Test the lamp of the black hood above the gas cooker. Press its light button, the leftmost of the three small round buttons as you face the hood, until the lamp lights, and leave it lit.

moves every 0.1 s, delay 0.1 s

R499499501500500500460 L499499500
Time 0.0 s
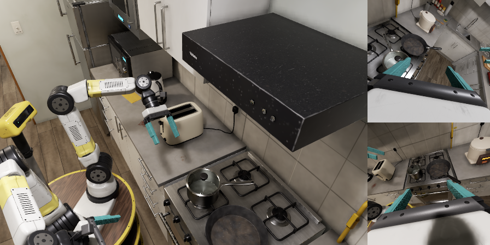C540 R455704362563561549557507418110e358663398 L483704469541562433431472433110e370666491

R502496503501500499460
R508491505502500497460 L499500501
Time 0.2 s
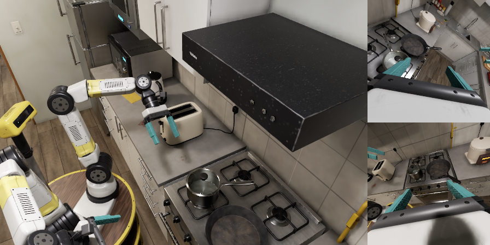C540 R455704363563561549557507418110e358663398 L483704468541562433431472433110e370666491

R516483509503501494460
R523475513504502491460
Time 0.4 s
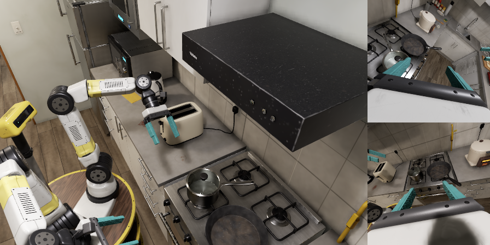C540 R458701364564558550558507418074e359663398 L483704469541562433431472433110e370666491

R529469517505502489460
R533464519507502487460
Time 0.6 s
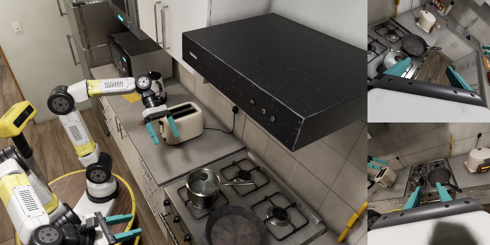C540 R464695367569551551557505418036e358663398 L483704469541562433431472433110e370666491

R536461520508502486473
R537460520507502486500
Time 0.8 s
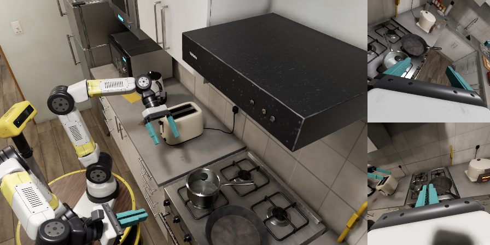C540 R474685372575539553556504417000e359663397 L483704469541562433431472433110e370666491

R536460521507503486500
R536461520508503486500
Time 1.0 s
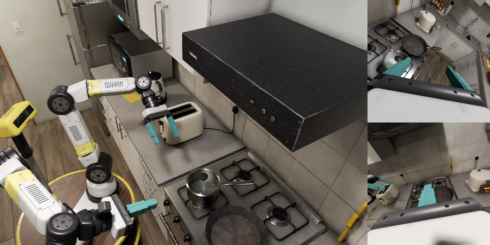C540 R480679375579531553555503417000e360663397 L483704469541562433431472433110e370666491

R536461519508503486500
R536460520507502486500
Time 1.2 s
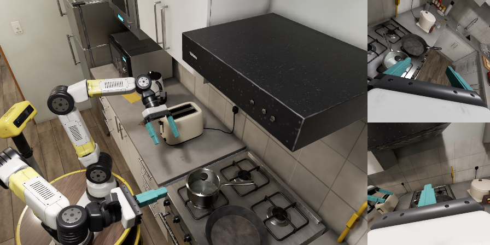C540 R488670380582520553554502416000e361663396 L483704469541562433431472433110e370666491

R535460520507502486500
R535460519508503486500
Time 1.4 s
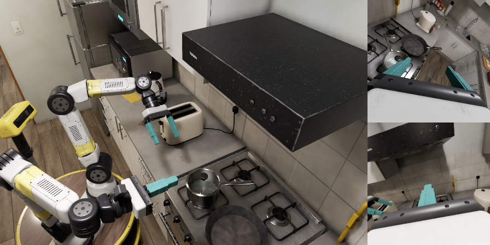C540 R497662384584509553553501415000e363663394 L483704469541562433431472433110e370666491

R535461519508503486500
R535461519507503486500
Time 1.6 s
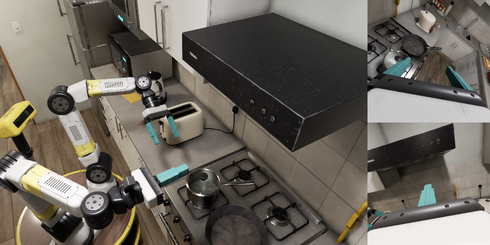C540 R505653388586497552552501414000e366663392 L483704469541562433431472433110e370666491

R532464517507503487500
R527468515506502488500
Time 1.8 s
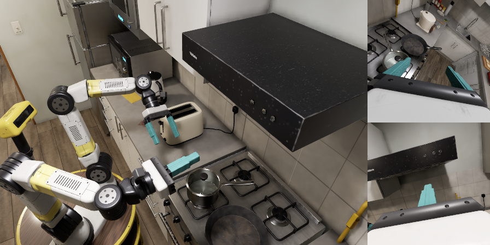C540 R513645392586486550550500414000e371663390 L483704469541562433431472433110e370666491

R520475512505502491500
R514483507503502493500
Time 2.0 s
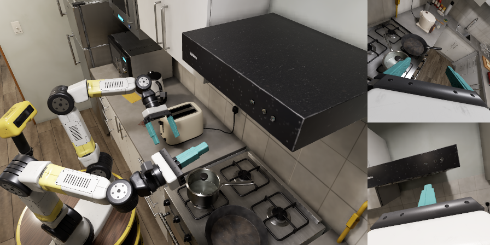C540 R519637396585476547549500413000e377664388 L483704469541562433431472433110e370666491

R507490504502501496500
hold
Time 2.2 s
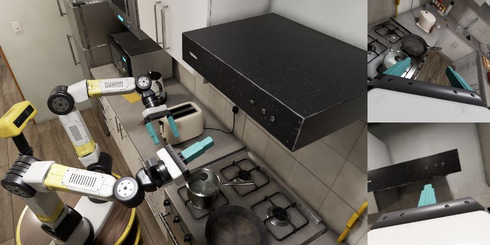C540 R521635397584473547548500412000e378664387 L483704469541562433431472433110e370666491

hold
R498499500
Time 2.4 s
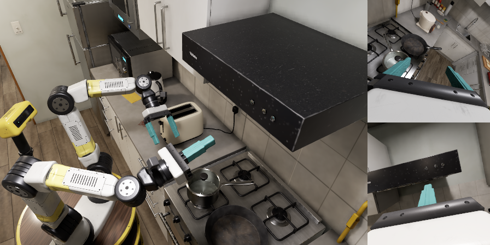C540 R522635397584473546548500412000e379664387 L483704469541562433431472433110e370666491

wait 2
R497499501
hold
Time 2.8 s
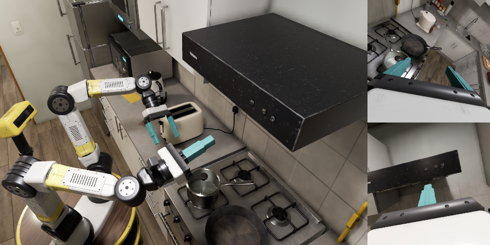C540 R521635397584473546548500412000e379664387 L483704469541562433431472433110e370666491

R498499500
hold
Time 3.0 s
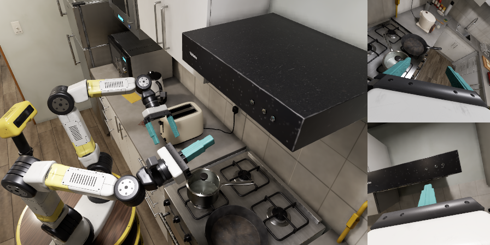C540 R521635397584473546548500412000e379664387 L483704469541562433431472433110e370666491

hold
R502489502
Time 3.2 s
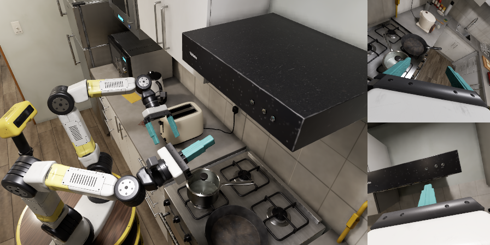C540 R521635397584473546548500412000e379664387 L483704469541562433431472433110e370666491

R507478505500500499500
R515467510
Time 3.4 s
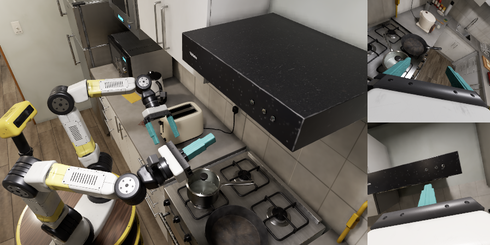C540 R522632397584473546548500412000e380664387 L483704469541562433431472433110e370666491

R521460514
R529461518
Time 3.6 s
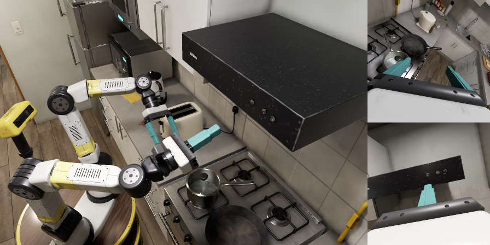C540 R527624400584472546548500412000e384665386 L483704469541562433431472433110e370666491

R534467520
R534478520
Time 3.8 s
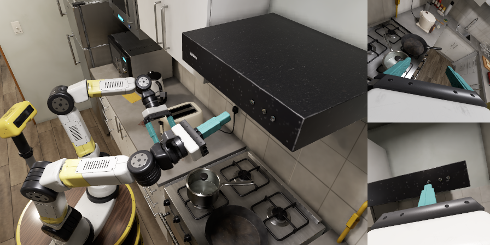C540 R536615405584473546548500412000e398668384 L483704469541562433432472433110e370666491

R529488518500501499500
R520494513
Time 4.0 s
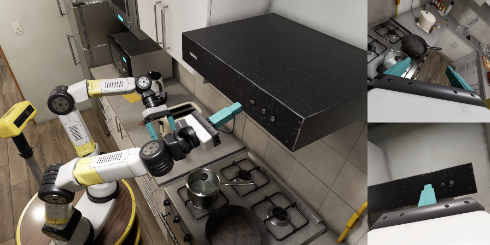C540 R543612409584473546548499412000e407671385 L483704469541562433431472433110e370666491

R513497508
R508499505
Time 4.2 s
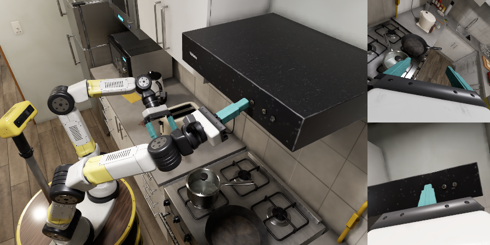C540 R546611411584472546548499412000e412672386 L483704469541562433431472433110e370666491

R506500504
R504499504
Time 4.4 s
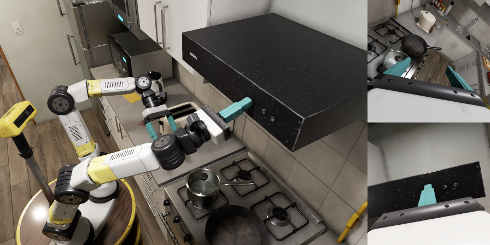C540 R548612412584472546548499412000e413673386 L483704469541562433431472433110e370666491

R503499503
R503500502
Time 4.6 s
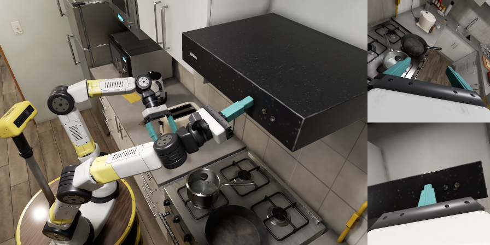C540 R549611412584472546548499412000e415674387 L483704469541562433431472433110e370666491

R502500501
hold
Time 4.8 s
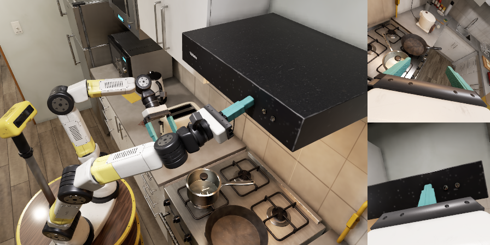C540 R549611413584472546548499412000e415674387 L482704469541562433431472433110e370666491

hold
R495501498
R487502493
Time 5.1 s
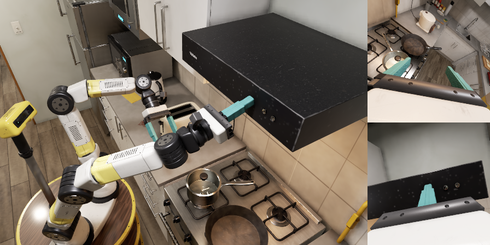C540 R549611413584472546548499412000e416674387 L483704469541562433431472433110e370666491

R475506486
R464511482500500500540
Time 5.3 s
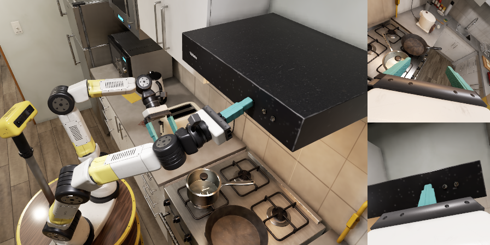C540 R548612411584472546548500412000e412673386 L483704469541562433431472433110e370666491

R459518480500500500540
R459524479500500500540
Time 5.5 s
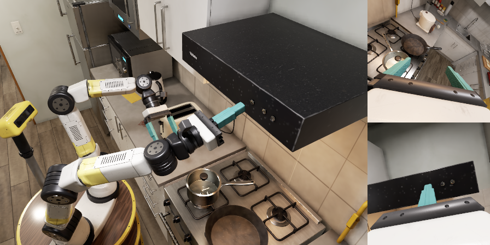C540 R538616406584472546547500412000e396668384 L483704469541562433431472433110e370666491

R460529479500500500540
R462531480500499501540
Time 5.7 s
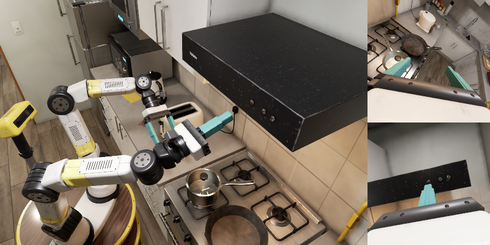C540 R531620403585471545547500412000e391666384 L483704469541562433431472433110e370666491

R467529483499499501540
R473525486499500500540
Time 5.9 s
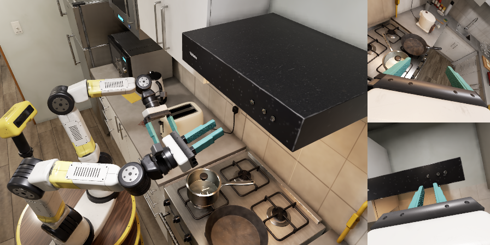C540 R523627398584471545547500412040e381664386 L483704469541562433431472433110e370666491

R480518490500500500540
R486512494500499500531
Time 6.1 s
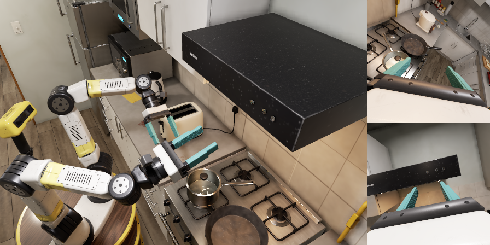C540 R517633395585472545547500412079e376664388 L483704469541562433431472433110e370666491

R493506497
hold
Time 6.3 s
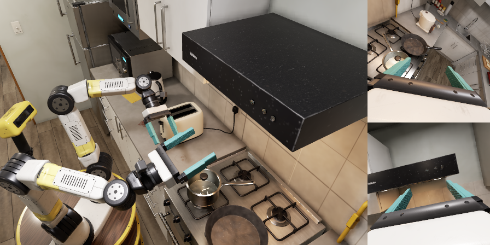C540 R514635394584471545547500412110e373663390 L483704469541562433431472433110e370666491

hold
hold
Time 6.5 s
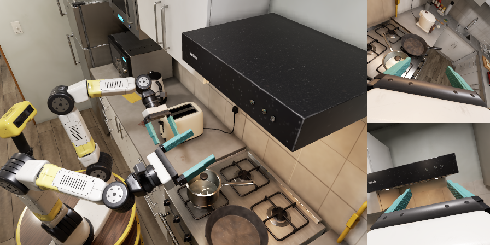C540 R514636393584472546548500412110e373663390 L483704469541562433431472433110e370666491

hold
hold
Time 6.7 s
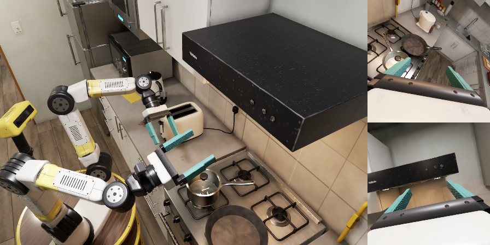C540 R514636393584472546548500412110e373663389 L483704469541562433431472433110e370666491

R498499500
hold
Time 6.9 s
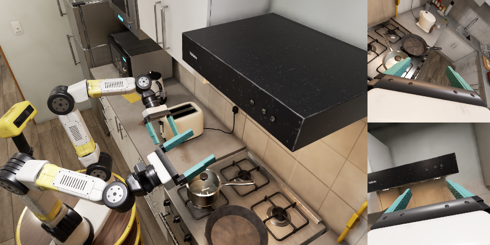C540 R514636393584472546548500412110e373663389 L483704469541562433431472433110e370666491

hold
hold
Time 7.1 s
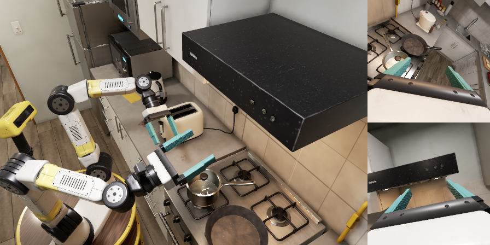C540 R514636393584472546548500412110e373663389 L483704469541562433431472433110e370666491

hold
hold
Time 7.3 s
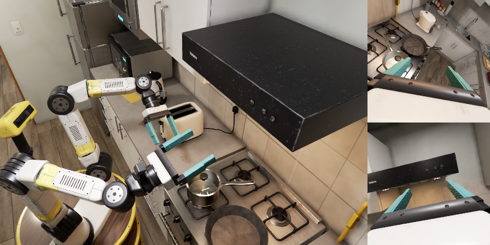C540 R514636393584472546548500412110e373663389 L483704469541562433431472433110e370666491

hold
hold
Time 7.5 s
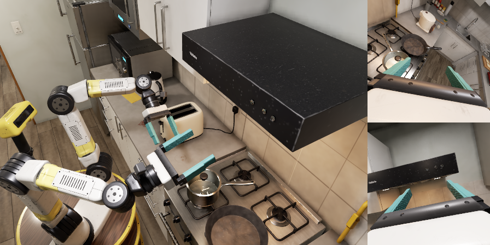C540 R514636393584472546548500412110e373663389 L483704469541562433431472433110e370666491

hold
hold
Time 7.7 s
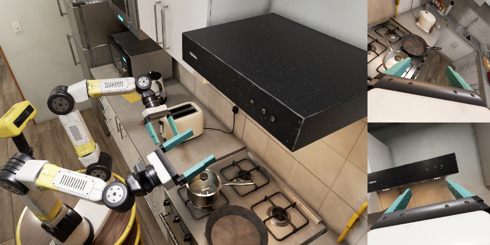C540 R514636393584472546548500412110e373663389 L483704469541562433431472433110e370666491

hold
hold
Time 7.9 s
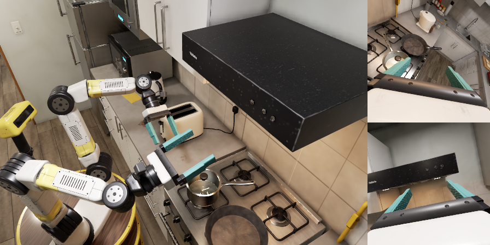C540 R514636393584472546548500412110e373663389 L483704469541562433431472433110e370666491

done
